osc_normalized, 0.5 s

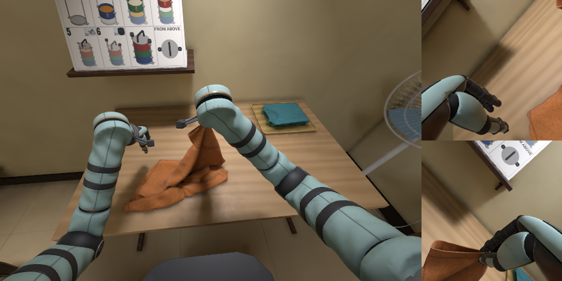R 531 -28 1032, 21 0 -98, 98 0 21, 0, tips 14 33 105, 18 41 105, 4 40 106. L 523 189 932, 0 0 -100, -100 1 0, 25, tips 11 -21 107, 20 -56 108, 2 -60 109. Base. Head -5 42. Camera 133 -7 1383, 66 -7 -75, -9 -100 1

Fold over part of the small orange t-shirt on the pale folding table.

[0.000, 0.000, 0.000, 0.000, 0.000, 0.000, 1.00, 0.000, 0.000, 0.000, 0.000, 0.000, 0.000, 0.000, 0.000, 0.000, 0.080, -0.042, -0.259, 0.005, 0.006, -0.065, -1.00, 0.006, 0.047, -0.012, -0.004, -0.050, -0.012, 0.006, -0.050, -0.010, 0.000, 0.000, 0.000, 0.000, 0.000]
